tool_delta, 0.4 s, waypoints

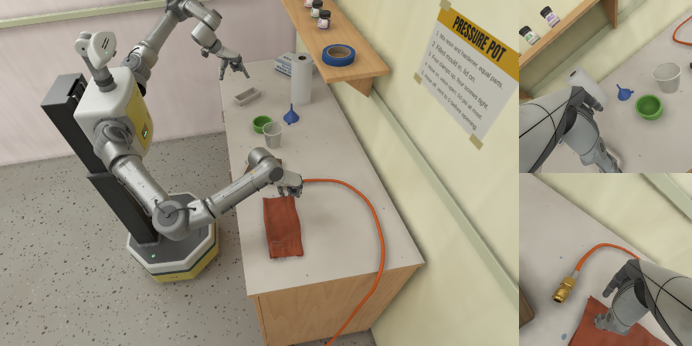R 53 939 696, -7 100 -1, 100 7 3, 20, tips 14 25 135, 17 76 136, 7 47 80, -11 44 71. L -166 762 1245, 0 100 0, -99 0 -10, 74, tips 9 10 133, 16 -112 134, 7 -47 80, -11 -43 71. Camera 984, -5 76 65, 100 7 0

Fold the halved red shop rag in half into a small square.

R468489488498503551514t498491500i499509500m500500500r500500500 L500500500500500500499t500499500i500501500m500500499r500500500
